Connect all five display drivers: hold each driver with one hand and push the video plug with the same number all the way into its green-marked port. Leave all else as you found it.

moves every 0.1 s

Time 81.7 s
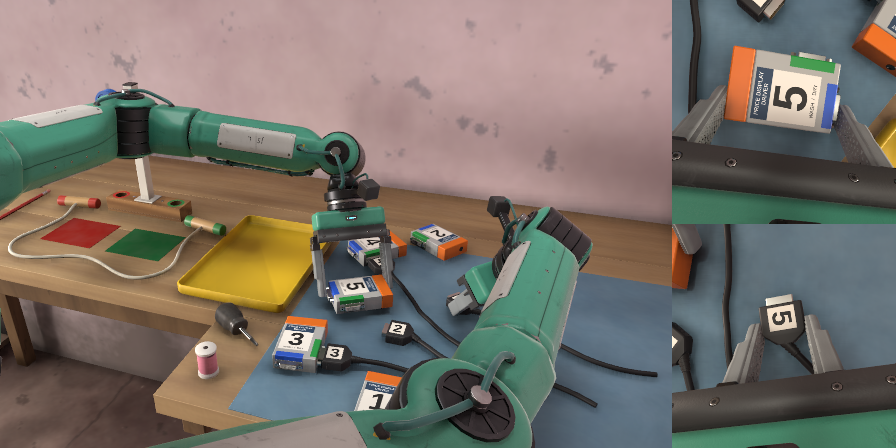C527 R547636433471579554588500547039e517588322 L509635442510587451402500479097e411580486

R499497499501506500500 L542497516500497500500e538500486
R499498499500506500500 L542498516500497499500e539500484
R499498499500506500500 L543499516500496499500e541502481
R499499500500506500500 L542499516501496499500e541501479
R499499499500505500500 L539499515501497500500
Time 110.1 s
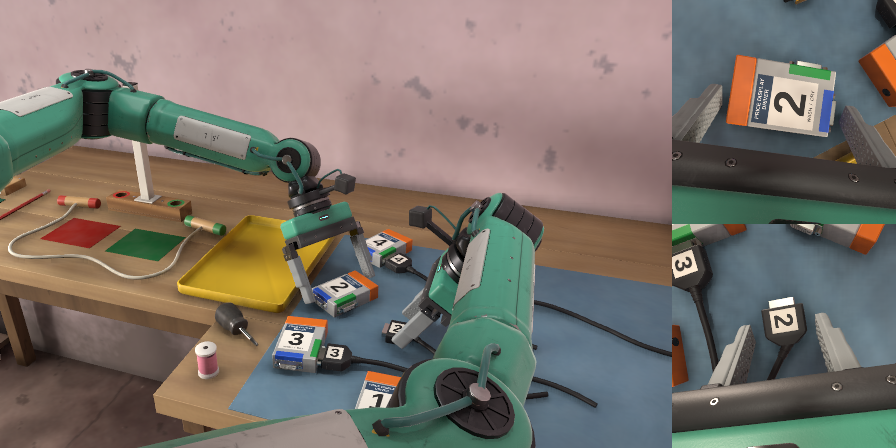C527 R522637419448584517531500595057e517588322 L501636444533583455420500441110e393573490

R500504498 L499504499
hold
hold
R499499499500500500490 L500499499500500500494
hold
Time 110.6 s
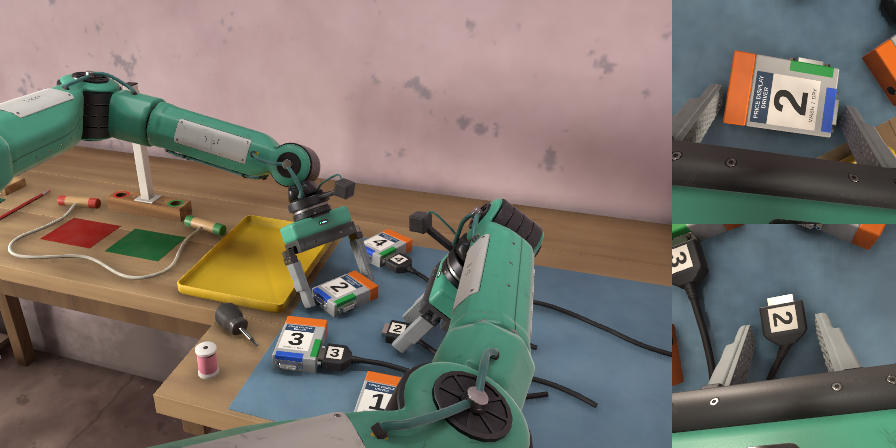C527 R522638419448584517531500595053e517589322 L501638444533583455420500440104e393573490

hold
hold
R499499498500500500481 L499499499500500500481
hold
hold
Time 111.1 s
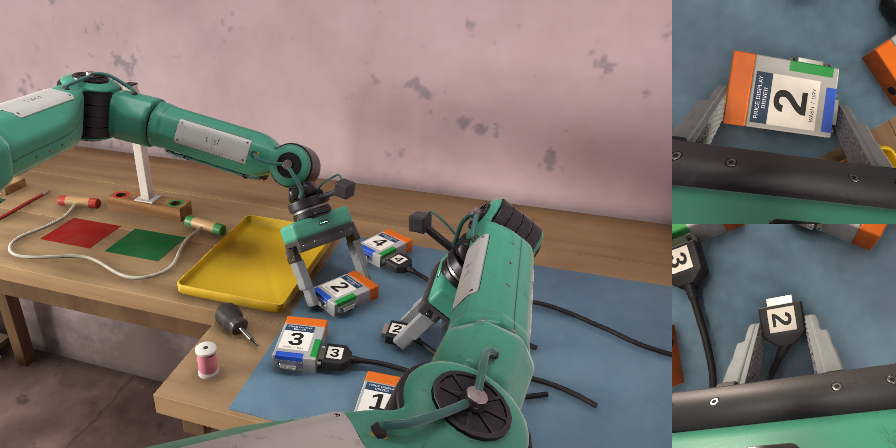C527 R522638418448584517531501595039e517589322 L501638444533583455420500441097e394573490

hold
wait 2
R499494502500501499500 L500494498500495500500
R499489505500502499500 L501489498500490500500e497492501
R498490509501502500500 L502489496500487500500
R498495510501503500500 L502494496500484500500
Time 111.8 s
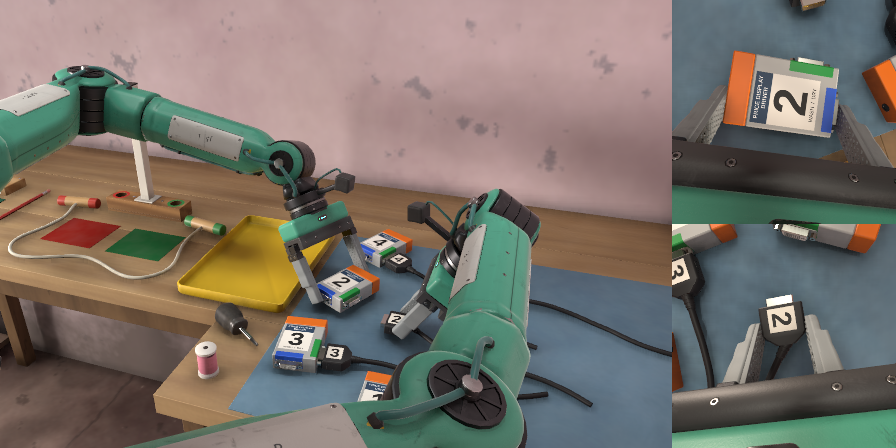C527 R521636422448584518533500594039e516587324 L502635443539583461430500429097e392571491

R498498511500504500500 L502498496500482500500
R498499511500504500500 L502498497500483499500
R498499511501504500500 L501499497500484500500
R498499509 L501500497500485500500
R498499506500502500500 L502500496500488500500
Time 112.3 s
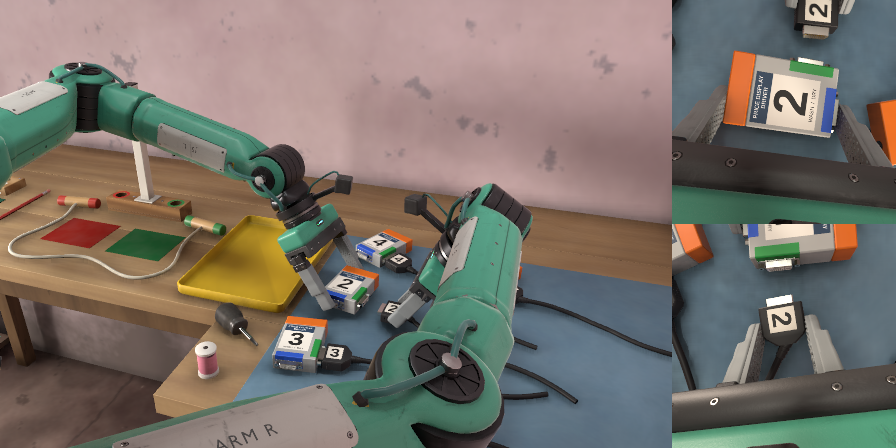C527 R521636428449584521539500592039e514587329 L503635442549583474454500411097e391570491

R498500505500502500500 L501501497500491499500
R495502504 L500505498
R492504503 L499509499500499500500
R494502501 L499506499
L499502499
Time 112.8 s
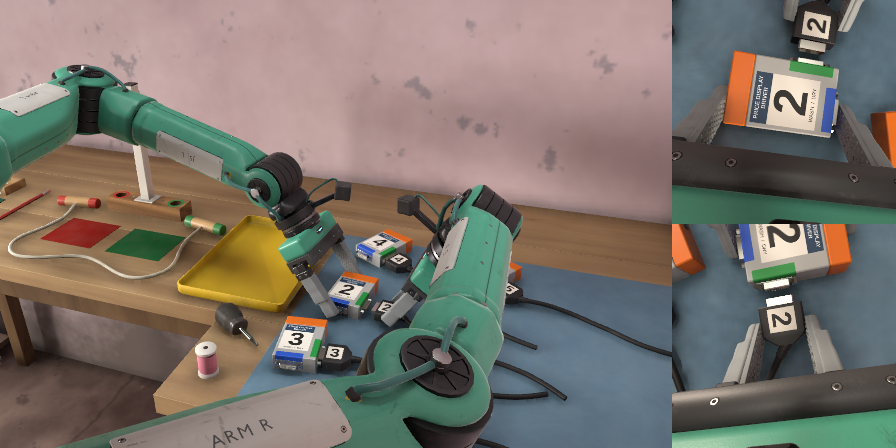C527 R519637430450584522540500591039e512587331 L503638442551583477459500409097e392571491

hold
hold
R497499500
R495498500 L500502499
R495498500
R497498500
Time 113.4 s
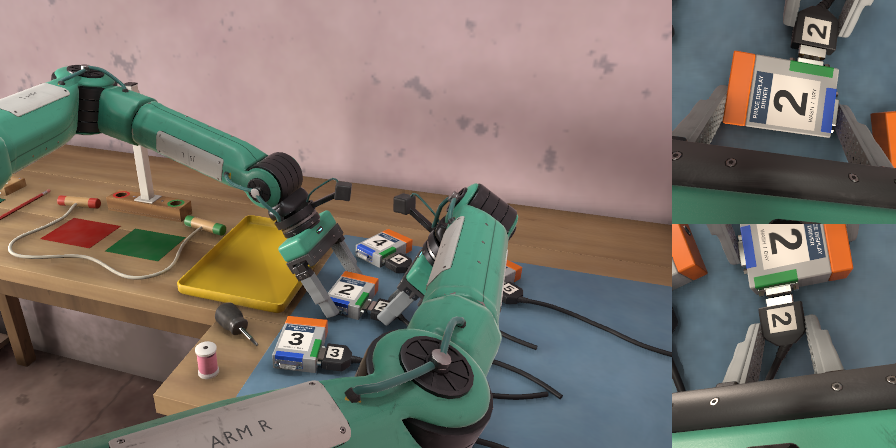C527 R517637430450584522540500592039e512587331 L503638442551583477459500409097e392571491

hold
R499499499
hold
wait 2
R499499499
R497499500
